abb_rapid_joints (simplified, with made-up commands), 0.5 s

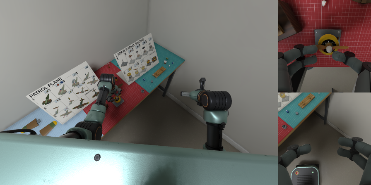R joints -11 7 136 2 -88 92, 459 -265 318, 60 -5 -80, 1 -100 8, 48, tips 0 -34 129, 12 32 130, -12 31 131. L joints 16 -2 72 -2 -88 138, 509 220 97, 1 -1 -100, 74 -67 1, 27, tips 0 22 130, 12 -21 130, -12 -21 131. Torso joints 937. Base. Camera 120 4 863, 50 4 -86, 8 -100 0
T_ROB_R: MoveAbsJ [-10.6,7.1,135.9,1.7,-88.1,91.9], v10, fine, tool0;
T_ROB_R: g_MoveTo 48.2;
T_ROB_R: Set_thumb [0.0,-33.5,129.0];
T_ROB_R: Set_index [11.5,32.0,130.5];
T_ROB_R: Set_middle [-11.5,31.5,130.6];
T_ROB_L: MoveAbsJ [16.5,-2.0,72.4,-1.5,-88.1,138.3], v10, fine, tool0;
T_ROB_L: g_MoveTo 26.5;
T_ROB_L: Set_thumb [0.0,22.5,129.8];
T_ROB_L: Set_index [11.5,-21.0,130.2];
T_ROB_L: Set_middle [-11.5,-21.3,130.6];
Set_torso [937.4];
Set_base [0.0,0.0,0.0];

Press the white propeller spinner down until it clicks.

T_ROB_R: MoveAbsJ [-10.5,7.0,135.9,1.6,-88.1,91.8], v10, fine, tool0;
T_ROB_R: g_MoveTo 48.0;
T_ROB_R: Set_index [11.5,32.0,130.4];
T_ROB_R: Set_middle [-11.5,31.6,130.5];
T_ROB_L: MoveAbsJ [15.2,-1.3,72.7,-1.2,-87.6,138.1], v30, fine, tool0;
T_ROB_L: g_MoveTo 27.0;
T_ROB_L: Set_thumb [0.0,22.4,129.8];
T_ROB_L: Set_index [11.5,-21.2,130.1];
T_ROB_L: Set_middle [-11.5,-21.4,130.7];
Set_base [0.0,-0.2,0.0];
